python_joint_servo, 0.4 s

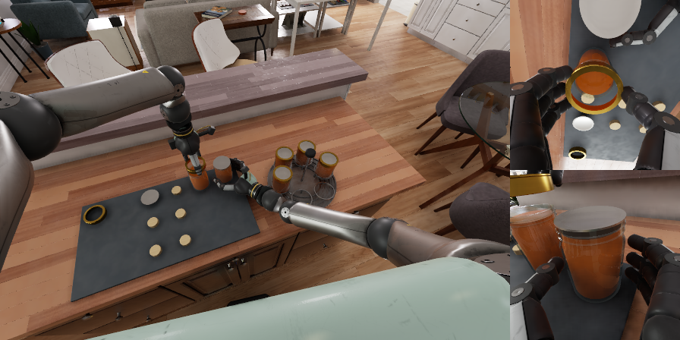R joints 26 26 -70 73 18 8 131, 637 7 52, 75 64 -13, 65 -76 0, 78, tips 0 -49 145, 23 47 147, 0 47 147, -23 47 147. L joints 91 13 -108 63 -75 9 156, 628 104 146, -1 0 -100, -96 -26 1, 66, tips 0 42 145, 23 -35 146, 0 -42 147, -23 -35 146. Torso joints 930. Base. Camera 129 -14 738, 58 -12 -80, -19 -98 0
right.servo_j([0.456, 0.445, -1.216, 1.283, 0.322, 0.143, 2.293])
right.gripper.move(0.078)
right.move_thumb(0.000, -0.049, 0.145)
right.move_index(0.023, 0.047, 0.147)
right.move_middle(0.000, 0.047, 0.147)
right.move_ring(-0.023, 0.047, 0.147)
left.servo_j([1.580, 0.218, -1.880, 1.095, -1.304, 0.155, 2.731])
left.gripper.move(0.066)
left.move_thumb(0.000, 0.042, 0.145)
left.move_index(0.023, -0.035, 0.146)
left.move_middle(0.000, -0.042, 0.147)
left.move_ring(-0.023, -0.035, 0.146)
torso.move(0.930)
base.move(0.000, 0.000, 0.000)

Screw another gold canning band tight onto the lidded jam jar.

right.servo_j([0.456, 0.443, -1.217, 1.279, 0.323, 0.145, 2.293])
right.gripper.move(0.079)
right.move_index(0.023, 0.048, 0.147)
right.move_ring(-0.023, 0.048, 0.147)
left.servo_j([1.546, -0.059, -1.922, 0.774, -1.305, 0.236, 2.788])
left.gripper.move(0.051)
left.move_thumb(0.000, 0.018, 0.140)
left.move_index(0.023, -0.024, 0.144)
left.move_middle(0.000, -0.022, 0.144)
left.move_ring(-0.023, -0.022, 0.144)
torso.move(0.931)
